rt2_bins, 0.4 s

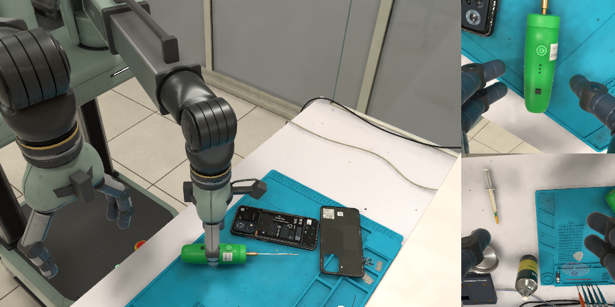R 603 -293 204, 0 0 -100, 0 100 0, 88, tips 0 -53 146, 12 52 147, -12 52 147. L 651 -105 54, 0 0 -100, 64 -77 0, 57, tips 0 38 145, 12 -37 147, -12 -37 147. Camera 965 -451 648, -47 59 -65, 78 63 0

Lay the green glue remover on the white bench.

0 128 128 128 128 128 128 77 128 128 128 128 128 128 128 128 128 128 127 115 128 128 128 138 128 128 128 128 128 128 128 128 128
